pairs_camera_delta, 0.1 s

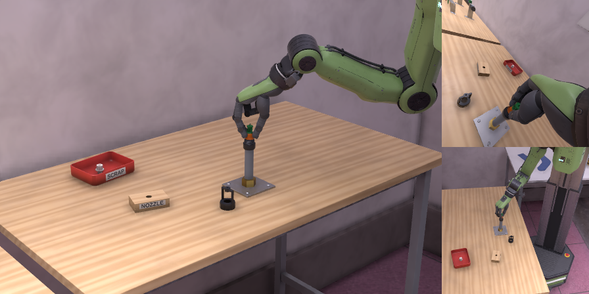R 69 -35 1687, -4 92 38, -94 -17 30, 7, tips 14 37 125, 24 59 125, 6 58 126, -10 43 56. Base. Camera 1528, 0 -93 -37

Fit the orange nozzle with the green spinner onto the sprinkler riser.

position x=+0 y=+0 z=+0 grip=+4 thumb thumb_x=+0 thumb_y=-2 thumb_z=+0 index index_x=+0 index_y=+2 index_z=+0 middle middle_x=+0 middle_y=+4 middle_z=+0 ring ring_x=+0 ring_y=-1 ring_z=+1 | base forward=+0 left=+0 turn_left=+0.0
